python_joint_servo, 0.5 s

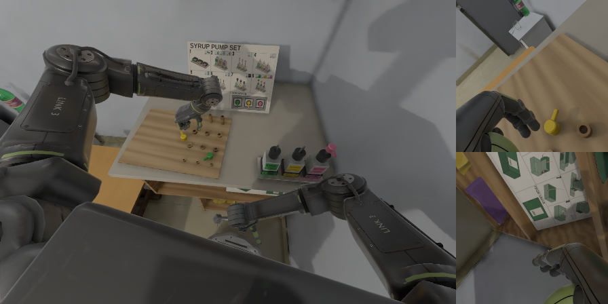R joints 55 2 -126 91 -136 93 -83, 241 -76 687, -36 -56 -75, 91 -4 -40, 96, tips 15 -12 123, 21 106 124, 4 106 125, -13 107 122, -28 104 102. L joints 93 36 -116 90 73 -96 150, 496 291 912, 0 -1 -100, 5 -100 1, 42, tips 15 -18 125, 23 -75 125, 6 -75 125, -10 -40 66, -21 -39 60. Torso joints 470. Base. Head 16 56. Camera 91 21 1426, 53 15 -83, 28 -96 0
right.servo_j([0.965, 0.035, -2.195, 1.589, -2.368, 1.630, -1.449])
right.gripper.move(0.096)
right.move_thumb(0.015, -0.012, 0.123)
right.move_index(0.021, 0.106, 0.124)
right.move_middle(0.004, 0.106, 0.125)
right.move_ring(-0.013, 0.107, 0.122)
right.move_little(-0.028, 0.104, 0.102)
left.servo_j([1.617, 0.621, -2.030, 1.571, 1.270, -1.679, 2.612])
left.gripper.move(0.042)
left.move_thumb(0.015, -0.018, 0.125)
left.move_index(0.023, -0.075, 0.125)
left.move_middle(0.006, -0.075, 0.125)
left.move_ring(-0.010, -0.040, 0.066)
left.move_little(-0.021, -0.039, 0.060)
torso.move(0.470)
base.move(0.000, 0.000, 0.000)
head.move(0.279, 0.984)

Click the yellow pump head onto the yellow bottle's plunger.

right.servo_j([0.964, 0.035, -2.196, 1.588, -2.370, 1.628, -1.449])
left.servo_j([1.459, 0.591, -1.995, 1.180, 1.435, -1.675, 2.769])
left.move_index(0.023, -0.076, 0.126)
torso.move(0.471)
head.move(0.281, 0.983)
